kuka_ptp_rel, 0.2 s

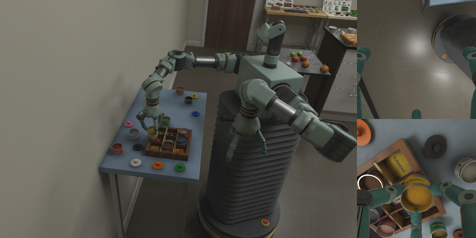R joints 96 12 -99 71 -114 102 -69, 580 -44 107, 0 0 -100, 8 -100 0, 44, tips 0 -30 146, 26 15 146, -26 15 146. L joints 129 72 -100 125 -113 133 -83, 329 354 265, 0 0 -100, 0 -100 0, 142, tips 0 82 147, 71 -41 147, -71 -41 147. Torso joints 330. Base. Camera 795 1010 908, -26 -78 -57, -96 29 4

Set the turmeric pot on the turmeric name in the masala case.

R: PTP_REL {A1 0.09, A2 -3.74, A3 -0.03, A4 -3.60, A5 0.46, A6 0.27, A7 0.01}
R: GRIP(28.7)
L: PTP_REL {A1 -0.01, A2 -0.08, A3 0.04, A4 0.03, A5 0.04, A6 -0.02, A7 0.11}
